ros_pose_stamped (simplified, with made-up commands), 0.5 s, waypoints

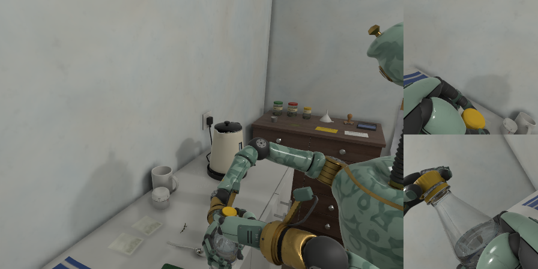R 474 13 134, -30 94 -13, 95 31 4, 20, tips 10 23 100, 13 57 102, 3 53 102. L 477 -17 227, -12 -94 -32, -99 13 0, 12, tips 13 -22 104, 13 -56 105, 5 -37 55. Camera 634 384 552, -23 -91 -34, -97 25 -1
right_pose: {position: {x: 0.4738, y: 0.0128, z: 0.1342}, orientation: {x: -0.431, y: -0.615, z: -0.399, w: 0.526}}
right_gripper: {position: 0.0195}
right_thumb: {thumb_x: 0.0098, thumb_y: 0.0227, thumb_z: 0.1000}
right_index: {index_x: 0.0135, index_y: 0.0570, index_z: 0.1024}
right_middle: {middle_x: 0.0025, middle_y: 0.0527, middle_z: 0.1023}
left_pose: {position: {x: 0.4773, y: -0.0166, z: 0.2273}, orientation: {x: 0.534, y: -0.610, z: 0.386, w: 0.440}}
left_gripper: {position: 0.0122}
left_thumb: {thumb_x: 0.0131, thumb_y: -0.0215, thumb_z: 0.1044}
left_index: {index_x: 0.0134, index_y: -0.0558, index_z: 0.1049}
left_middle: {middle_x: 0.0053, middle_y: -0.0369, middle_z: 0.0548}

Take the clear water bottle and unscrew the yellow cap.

right_pose: {position: {x: 0.4737, y: 0.0124, z: 0.1349}, orientation: {x: -0.431, y: -0.617, z: -0.400, w: 0.523}}
right_gripper: {position: 0.0049}
right_thumb: {thumb_x: 0.0171, thumb_y: 0.0595, thumb_z: 0.0821}
right_index: {index_x: 0.0165, index_y: 0.0336, index_z: 0.0955}
right_middle: {middle_x: 0.0030, middle_y: 0.0483, middle_z: 0.1001}
left_pose: {position: {x: 0.4769, y: -0.0177, z: 0.2271}, orientation: {x: 0.603, y: -0.544, z: 0.432, w: 0.392}}
left_gripper: {position: 0.0000}
left_thumb: {thumb_x: 0.0138, thumb_y: -0.0296, thumb_z: 0.1030}
left_index: {index_x: 0.0142, index_y: -0.0493, index_z: 0.1034}
left_middle: {middle_x: 0.0054, middle_y: -0.0379, middle_z: 0.0529}
